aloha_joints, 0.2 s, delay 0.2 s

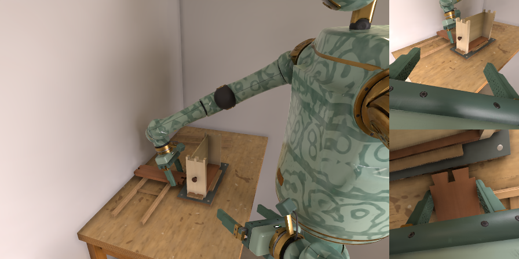R joints 60 23 -76 45 112 -103 66, 478 -244 875, -33 9 -94, 24 97 1, 69. L joints -36 49 -16 135 114 -17 80, 254 120 1043, 54 -82 -18, -83 -49 -26, 110. Torso joints 459. Base. Camera 315 593 1477, 9 -90 -42, -100 -9 -2
[-0.620, 0.851, -0.286, 2.357, 1.990, -0.289, 1.392, 1.00, 1.039, 0.400, -1.320, 0.781, 1.955, -1.803, 1.148, 0.63, 0.459, 0.000, 0.000, 0.000]

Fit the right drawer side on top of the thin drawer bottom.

[-0.621, 0.850, -0.285, 2.358, 1.991, -0.290, 1.391, 1.00, 1.047, 0.418, -1.321, 0.820, 1.968, -1.822, 1.179, 0.54, 0.459, 0.000, 0.000, 0.000]
